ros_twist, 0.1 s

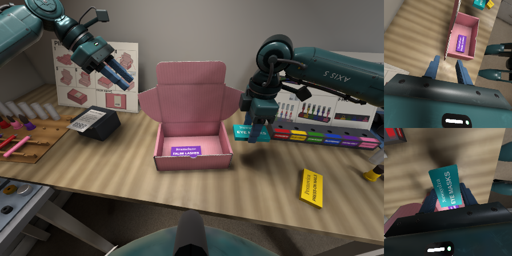R 439 -170 913, -1 -1 -100, -100 7 1, 54. L 540 189 1017, 1 -61 -79, -100 -4 2, 40. Base. Head 0 42. Camera 113 0 1219, 74 0 -67, -1 -100 0

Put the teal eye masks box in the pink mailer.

right_twist: {linear: {x: 0.036, y: 0.227, z: -0.027}, angular: {x: -0.03, y: 0.02, z: 0.17}}
right_gripper: {position: 0.044}
left_twist: {linear: {x: 0.000, y: 0.000, z: 0.000}, angular: {x: 0.00, y: 0.00, z: 0.00}}
left_gripper: {position: 0.040}
cmd_vel: {linear: {x: 0.000, y: 0.000}, angular: {z: 0.00}}
head: {pan: 0.00, tilt: 0.00}
